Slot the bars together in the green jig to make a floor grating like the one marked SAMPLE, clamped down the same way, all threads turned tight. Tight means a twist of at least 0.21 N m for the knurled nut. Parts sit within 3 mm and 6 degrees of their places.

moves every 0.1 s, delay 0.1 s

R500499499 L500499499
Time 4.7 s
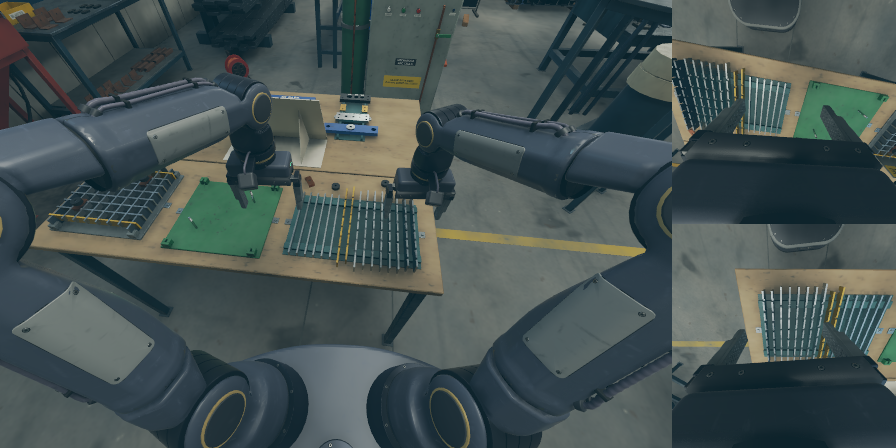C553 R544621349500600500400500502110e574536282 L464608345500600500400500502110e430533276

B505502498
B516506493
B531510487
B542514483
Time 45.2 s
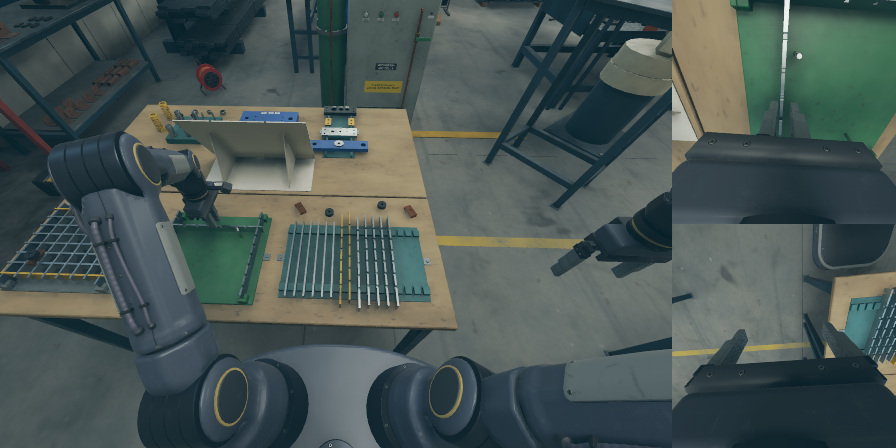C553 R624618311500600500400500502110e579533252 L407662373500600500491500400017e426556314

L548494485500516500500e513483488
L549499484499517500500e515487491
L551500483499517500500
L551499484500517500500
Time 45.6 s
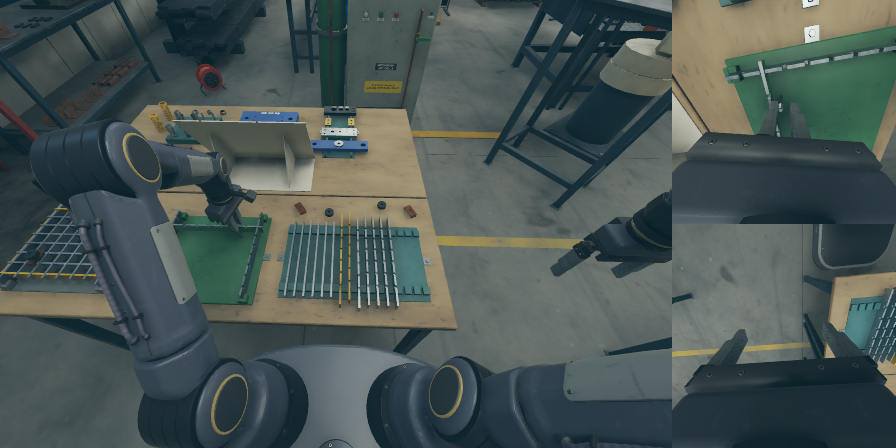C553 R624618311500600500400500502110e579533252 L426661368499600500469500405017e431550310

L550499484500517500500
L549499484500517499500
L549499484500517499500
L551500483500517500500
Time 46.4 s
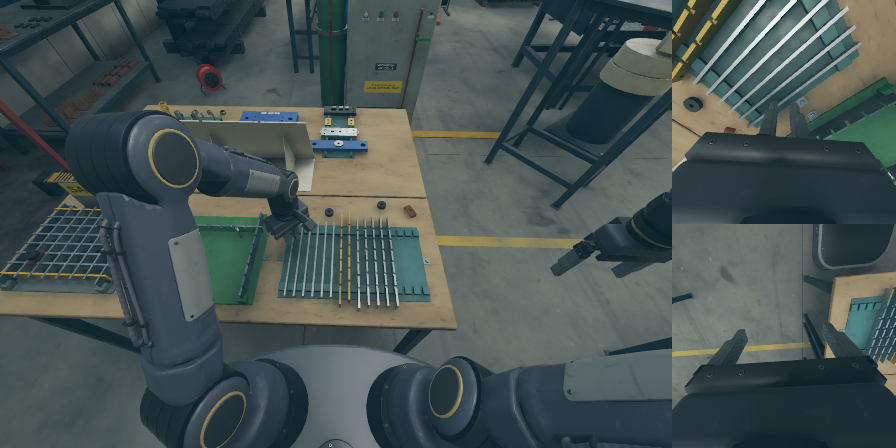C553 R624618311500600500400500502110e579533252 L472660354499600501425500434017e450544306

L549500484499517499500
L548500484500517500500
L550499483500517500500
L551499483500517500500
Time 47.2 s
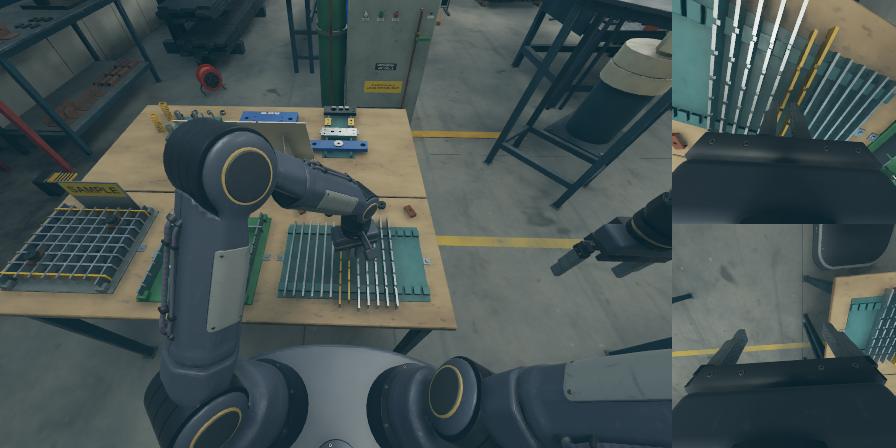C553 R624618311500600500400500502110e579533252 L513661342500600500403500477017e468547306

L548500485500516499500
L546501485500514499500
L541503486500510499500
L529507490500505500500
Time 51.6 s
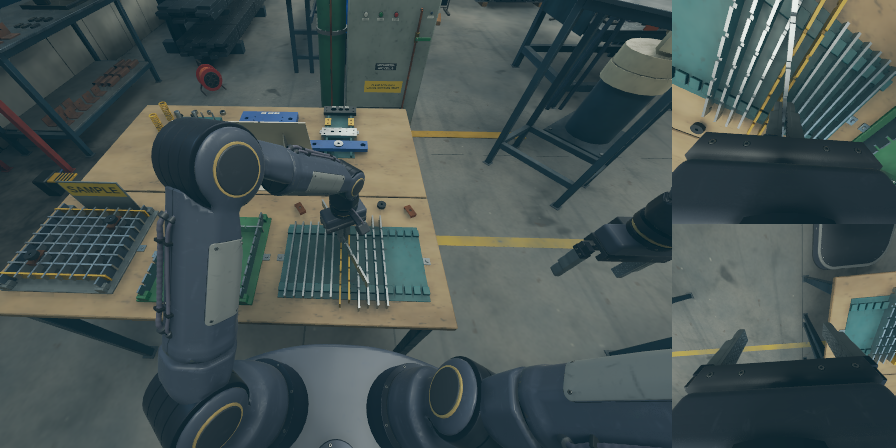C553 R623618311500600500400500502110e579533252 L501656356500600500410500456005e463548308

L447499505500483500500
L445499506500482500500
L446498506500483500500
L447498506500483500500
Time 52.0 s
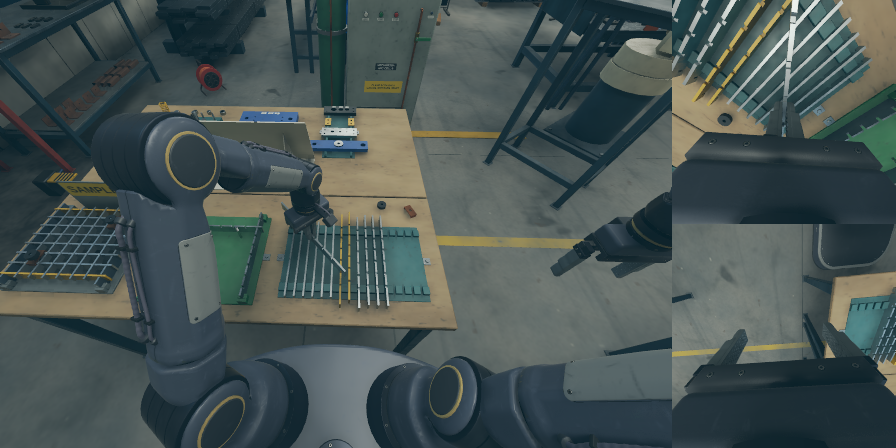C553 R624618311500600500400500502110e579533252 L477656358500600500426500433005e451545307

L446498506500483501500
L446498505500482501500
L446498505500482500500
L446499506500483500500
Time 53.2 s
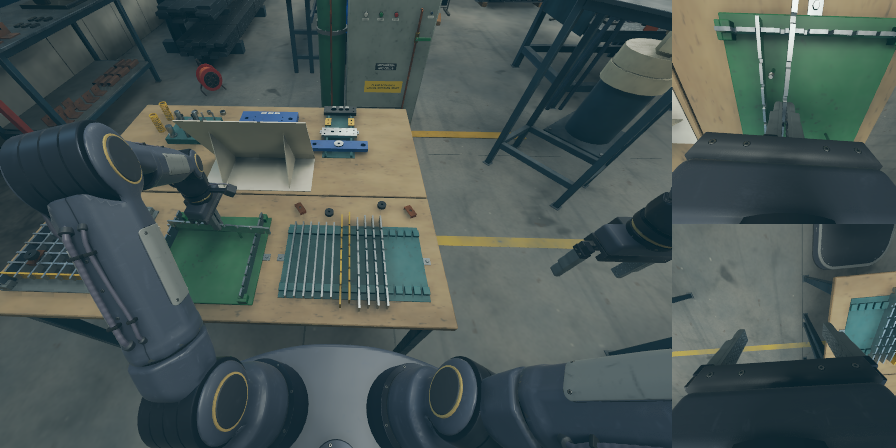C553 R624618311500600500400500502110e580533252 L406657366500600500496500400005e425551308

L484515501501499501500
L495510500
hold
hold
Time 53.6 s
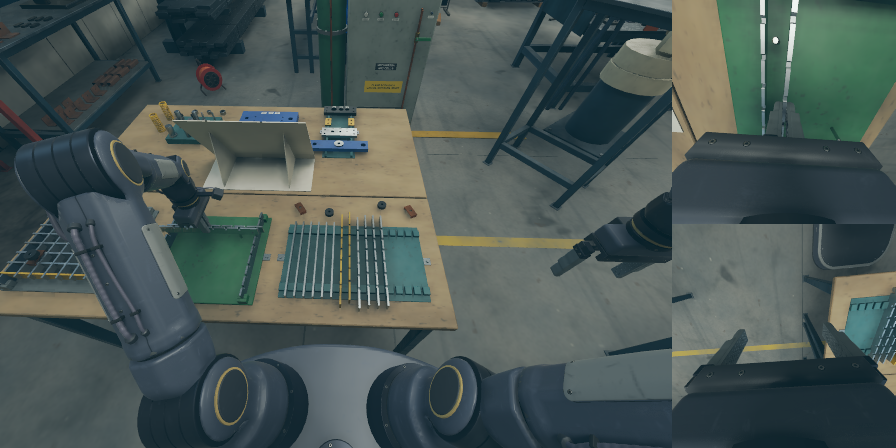C553 R624618311500600500400500502110e580533252 L400663367499600500498500400005e423554310

hold
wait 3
L501499499
hold
hold
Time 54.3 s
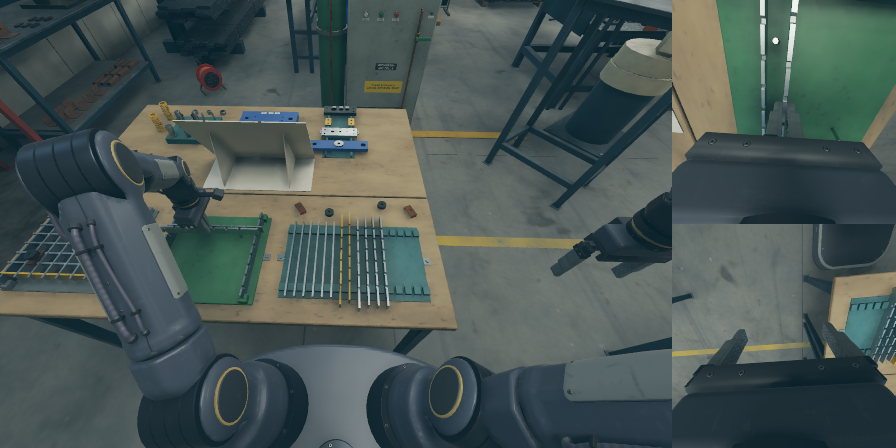C553 R624618311500600500400500502110e579533252 L400663367499600500498500400005e423554311

hold
L500498499
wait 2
L500502499
L501506499
L501509499
L500509500
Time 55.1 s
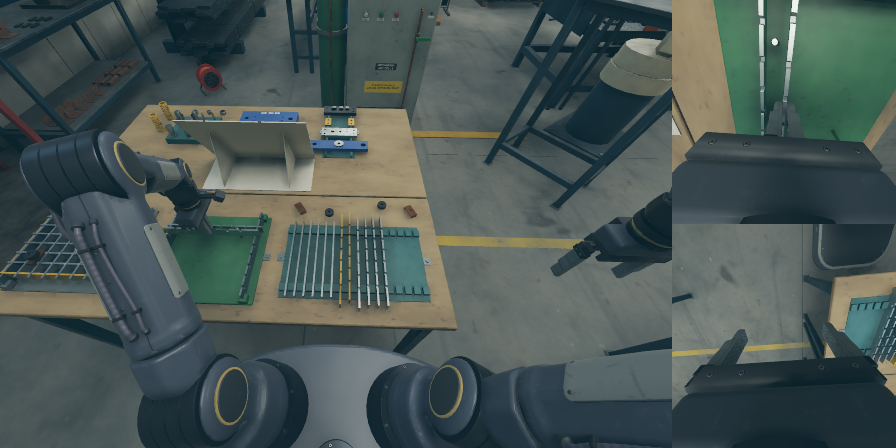C553 R624618311500600500400500502110e579533252 L401665367499600500498500400005e423555311

L500508499
L500508499
L500509499
L500510499
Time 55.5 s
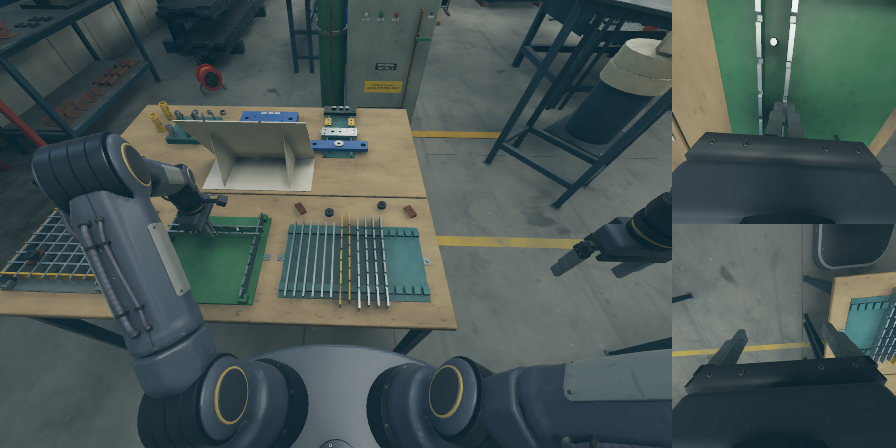C553 R624618311500600500400500502110e579533252 L401670367499600500498500400005e422558314

L500506499
hold
hold
L500501499499500500512
hold
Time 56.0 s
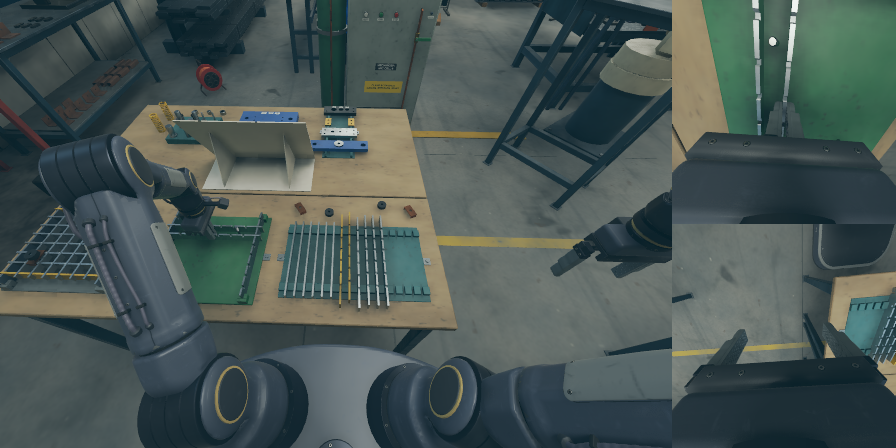C553 R624618311500600500400500502110e579533252 L400672367499600500498500400005e422559315

hold
hold
hold
hold
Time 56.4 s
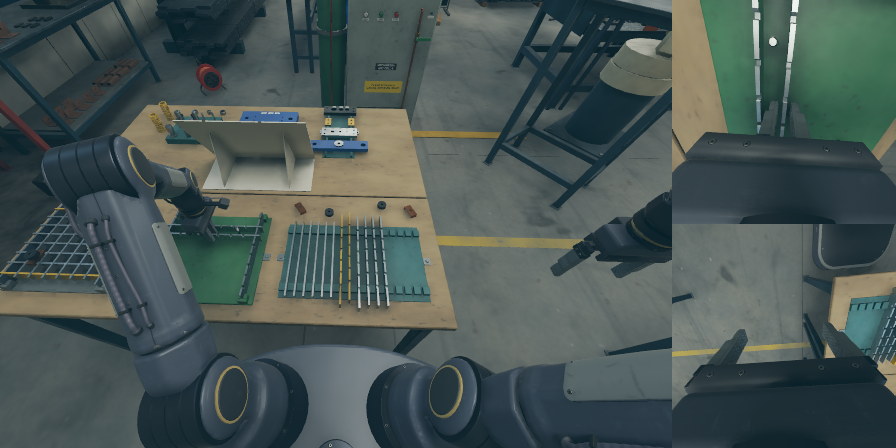C553 R624618311500600500400500502110e579533252 L401672367499600499498499400017e422559315

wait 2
L501486499
L504474498501501500500
L518471495501505500500
L533477491500511499500
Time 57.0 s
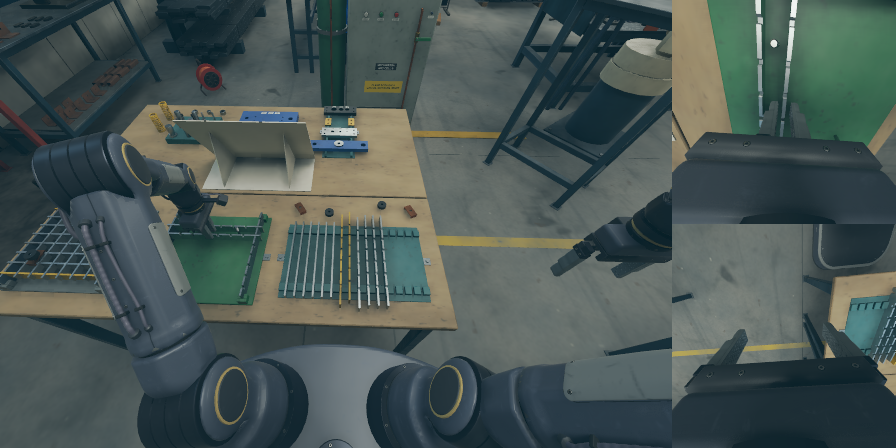C553 R624618311500600500400500502110e580533252 L402665366499600500497500400017e424553310

L544486488499515500500e511483486
L549495487500517500500e513487489
L551499486500518500500e516489492
L551499486500519500500
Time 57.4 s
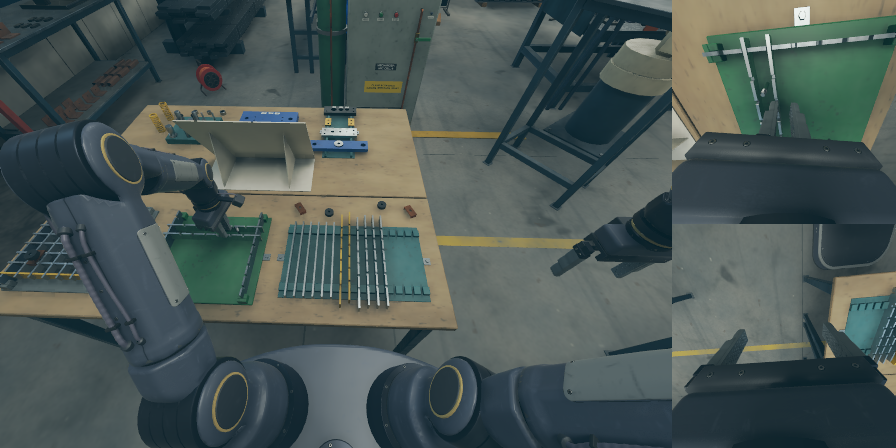C553 R624618311500600500400500502110e579533252 L422661362500600500474500403017e430547305

L551499486500519500500
L553500486500519499500
L552499486499518499500
L551499486499518500500
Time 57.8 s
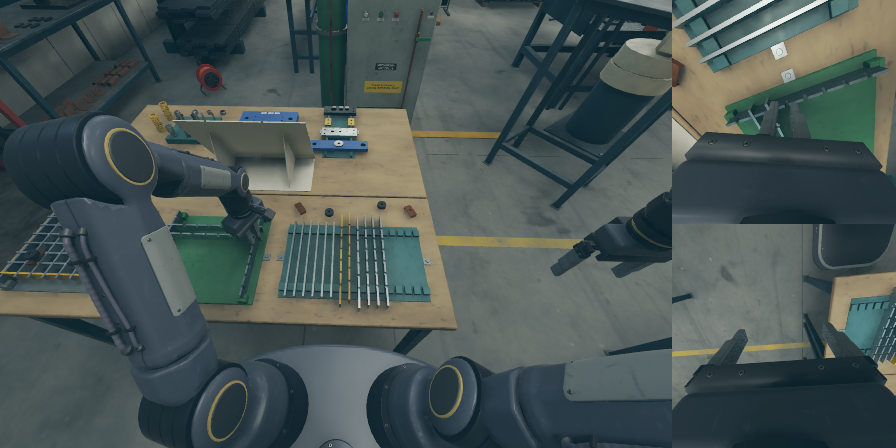C553 R624618311500600500400500502110e579533252 L444660356500600500448500415017e438544304

L551500486500518500500
L552500486500519500500
L551499486500518500500
L551499485500518499500
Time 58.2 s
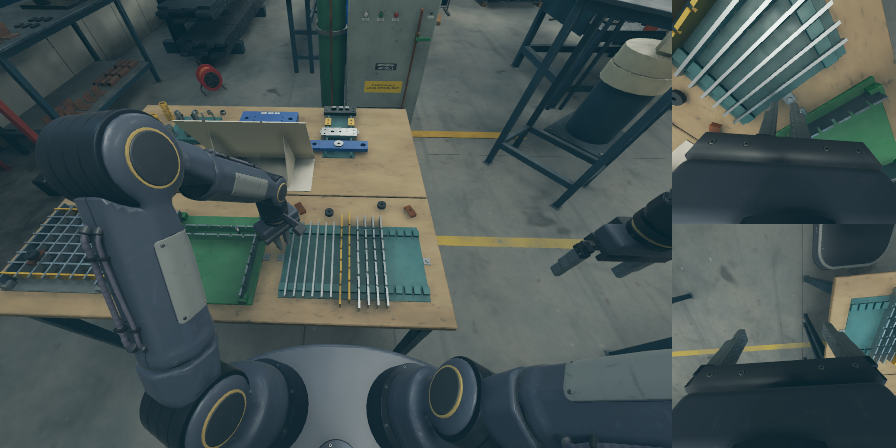C553 R624618311500600500400500502110e579533252 L467660351499600500426499432017e447543304

L551499486500518499500
L552500486500519500500
L552500486500519500500
L550499486500518499500
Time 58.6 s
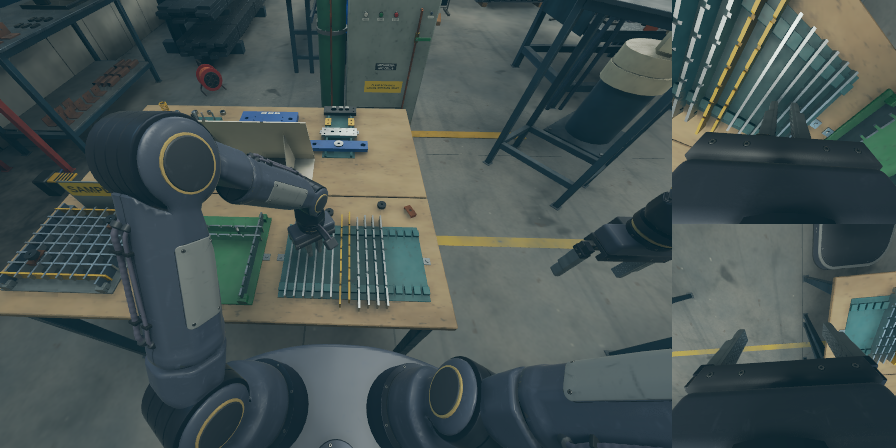C553 R624618311500600500400500502110e579533252 L489661345499600500411499455017e458544305

L550499486500518499500
L550500486500518500500
L551500486500518500500
L549499486500518499500e524511505
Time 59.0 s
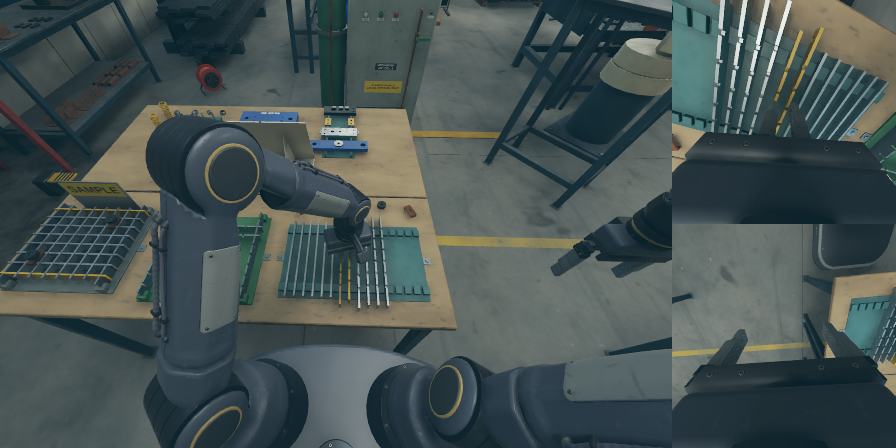C553 R624618311500600500400500502110e579533252 L512661340499600500402499481017e470547306

L547500487500515499500
L542503489500511499500
L531508491500506499500
L519511494
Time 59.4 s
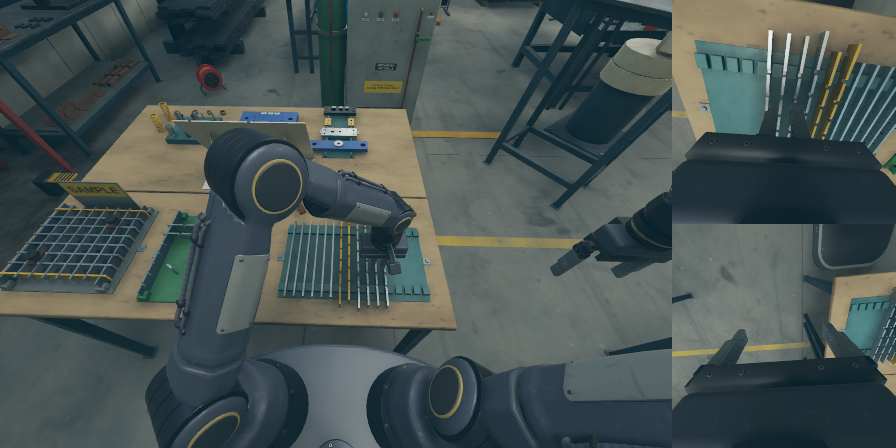C553 R623618311500600500400500502110e579533252 L531662335500600500400500501017e480552307

L509507497
L502502499
hold
hold
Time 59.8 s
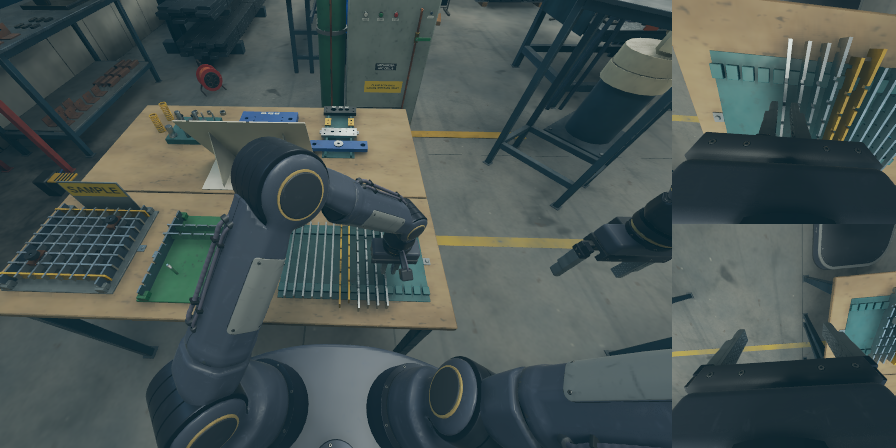C553 R623618311500600500400500502110e579533252 L535665334500600500400500502017e483554307

hold
hold
L498499499
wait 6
L499505512
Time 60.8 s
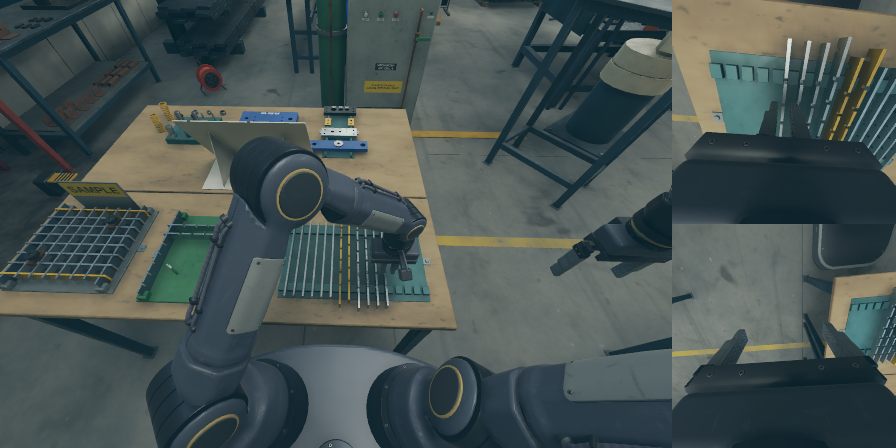C553 R623618311500600500400500502110e579533252 L535665334500600500400500502017e482554307

L500511525
L500516531
L500518531
L500517525
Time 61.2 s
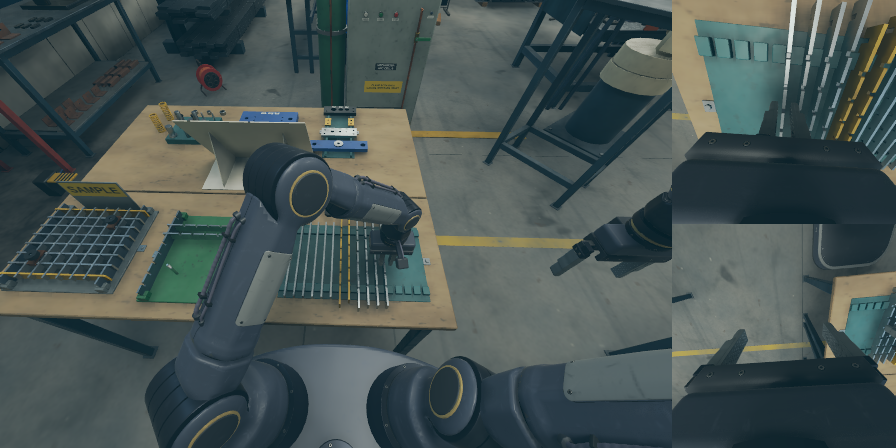C553 R623618311500600500400500502110e579533252 L535671347500600500400500502017e484562314

L499515517501500500483
L499509507
L499503502
hold
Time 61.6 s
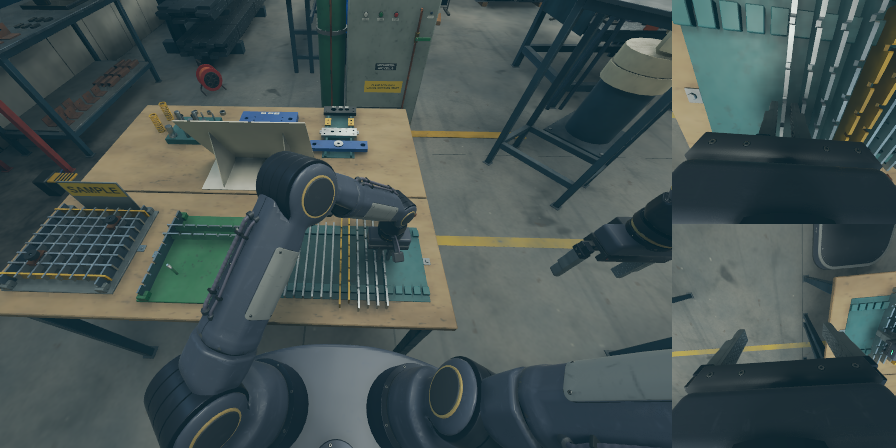C553 R623618311500600500400500502110e579533252 L535675351500600500400500502016e485566317

hold
hold
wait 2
L499486499
L498471499
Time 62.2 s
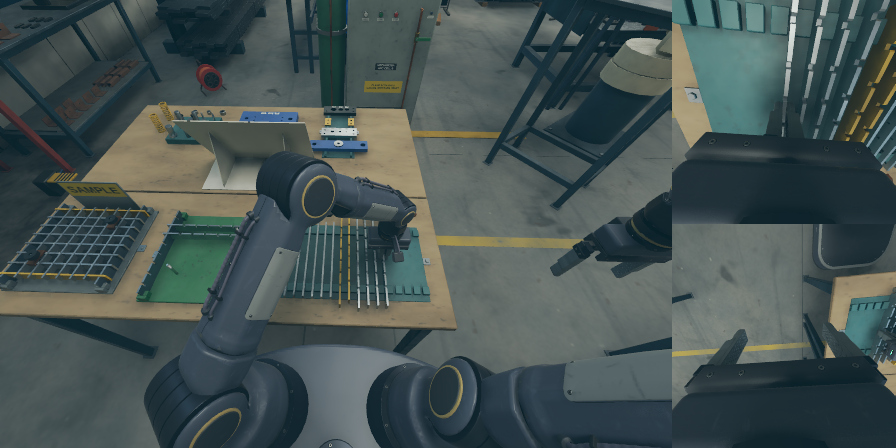C553 R623618311500600500400500502110e579533252 L535675351500600500400500502005e485566317

L493459499500497500500
L485455500500493500500
L468466501500488500500
L453482502500484500500
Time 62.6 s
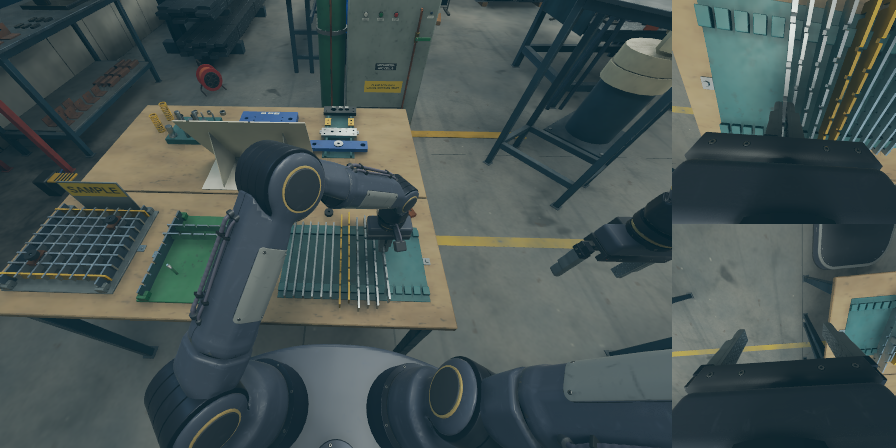C553 R623618311500600500400500502110e579533252 L532661351500600500400500497005e480558313

L446494503500482500500
L444497503500481500500
L443498503500481500500e468488496
L444498503500481500500
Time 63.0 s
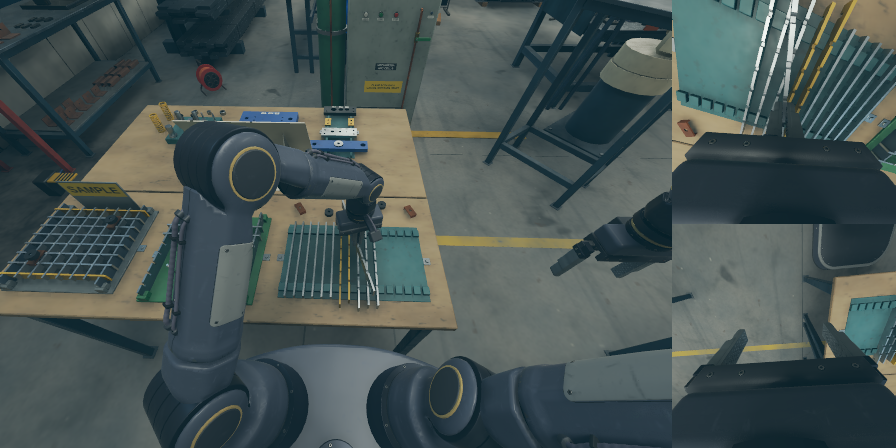C553 R623618311500600500400500502110e579533252 L507656353500600500405500468005e463548308

L445499503500481501500
L445499502500481501500
L443498502500481500500
L445498503500482500500
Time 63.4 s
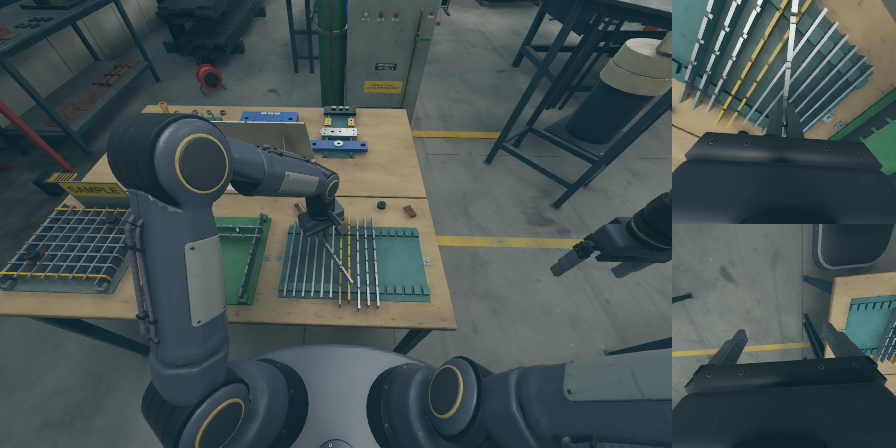C553 R624618311500600500400500502110e579533252 L484657354500600500418500442005e451544305

L443498503500481500500
L444499503500481500500
L445499503500481500500
L444498502500481500500
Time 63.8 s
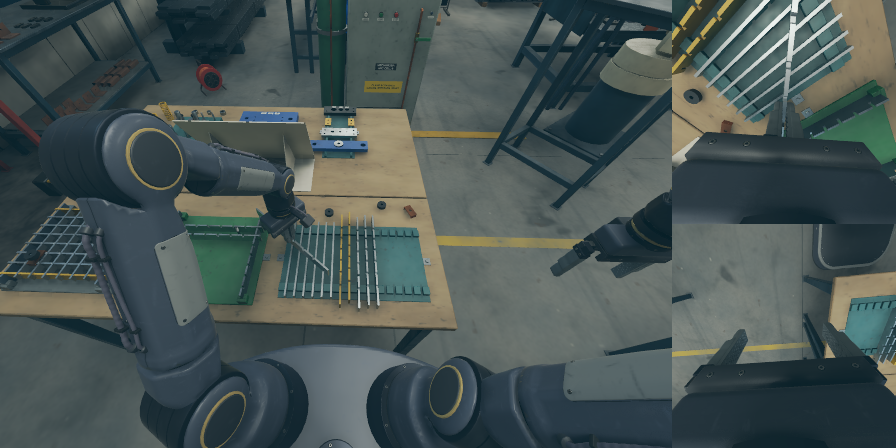C553 R624618311500600500400500502110e579533252 L459657355500600500438500421005e441542302

L445498502500481501500
L445498503500481501500
L444499503500481500500
L443499503500481500500
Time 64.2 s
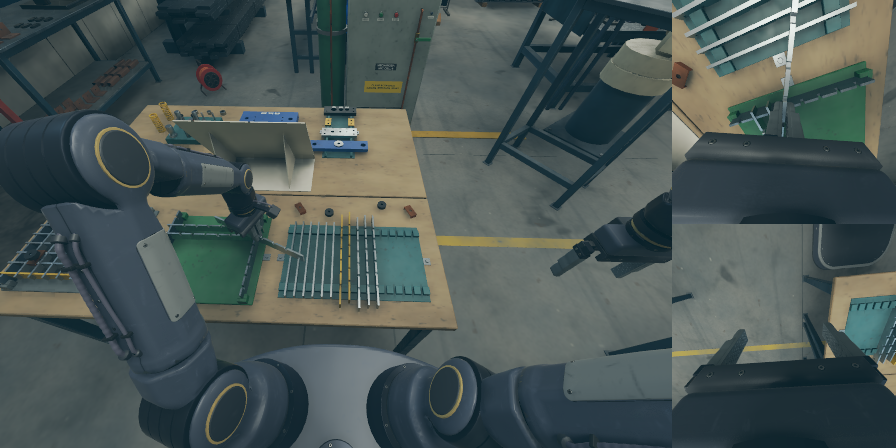C553 R624618311500600500400500502110e579533252 L436657356500600500463500407005e433543301

L444498503500481501500
L446498503501482501500
L448502502501485500500
L454507502500489500500
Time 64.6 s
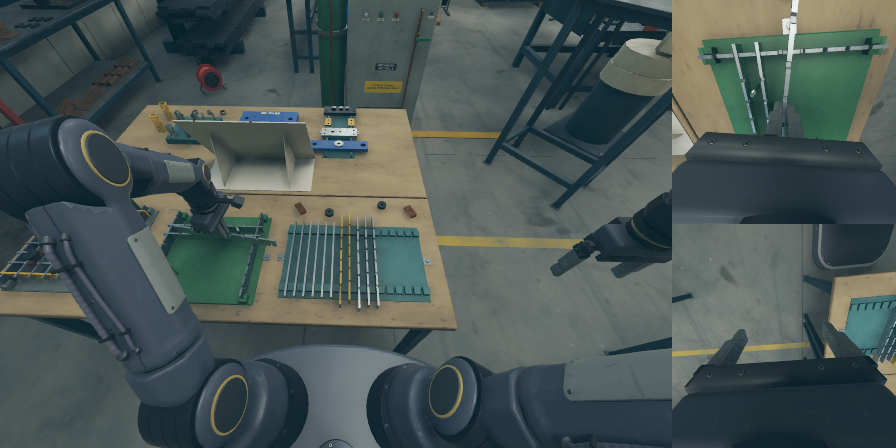C553 R624618311500600500400500502110e579533252 L412657358500600500490500400005e426546302

L467513501500493500500
L482516500
L494510500
hold
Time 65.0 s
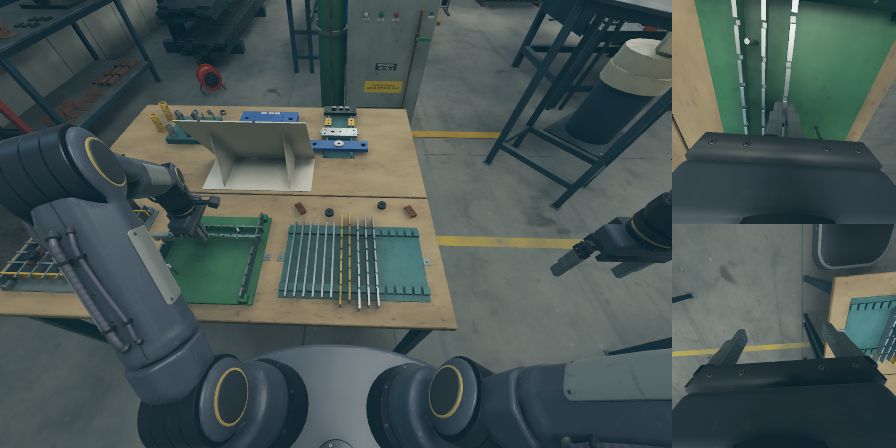C553 R624618311500600500400500502110e580533252 L400663358500600500499500400005e422551306

hold
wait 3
L501498499
hold
hold
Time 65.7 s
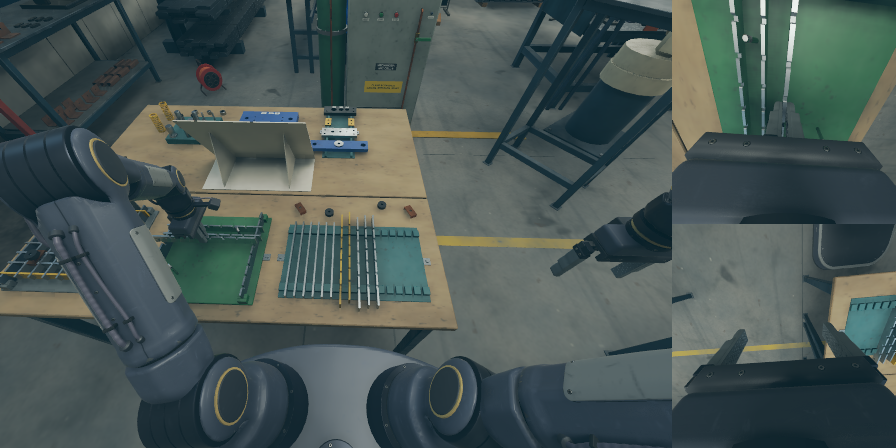C553 R624618311500600500400500502110e580533252 L400663358500600500498500400005e422550306

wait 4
L500503499
L501507499
L501510499
L500509499
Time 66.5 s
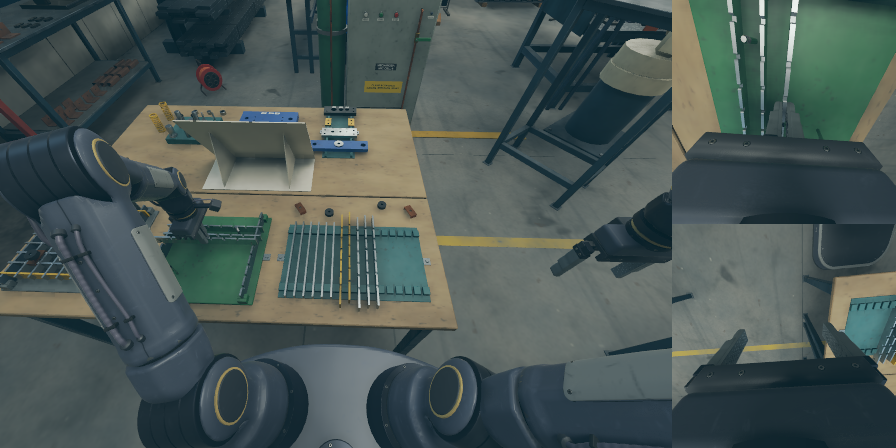C553 R624618311500600500400500502110e580533252 L400665358500600500498500400005e422551307

L500508499
L500508500
L500509500
L500510499
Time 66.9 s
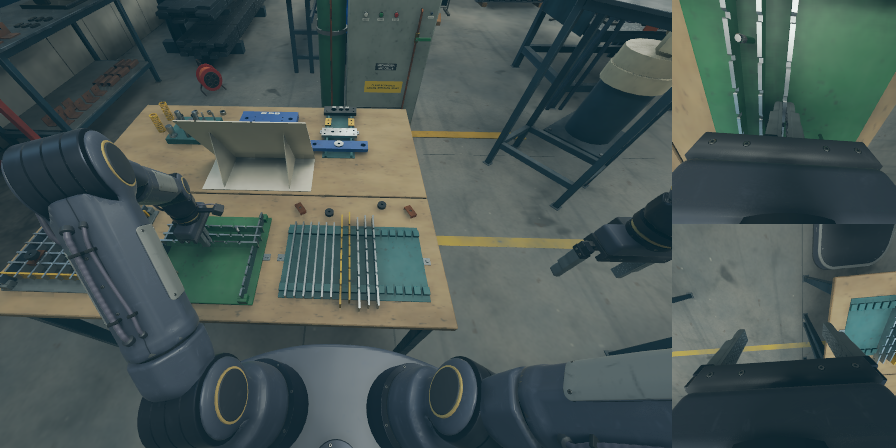C553 R624618311500600500400500502110e580533252 L400670358500600500498500400005e422554310

L500506499
hold
hold
hold
L500502499500500500512
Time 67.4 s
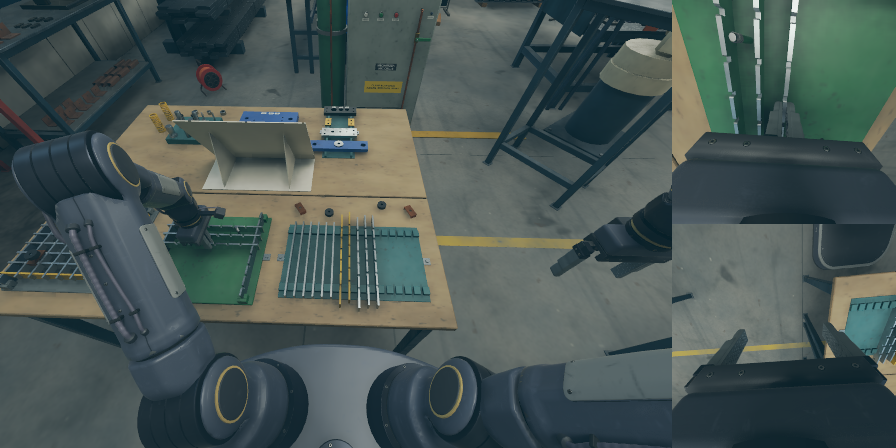C553 R624618311500600500400500502110e579533252 L400672359500600500498500400005e421555311

hold
hold
hold
hold
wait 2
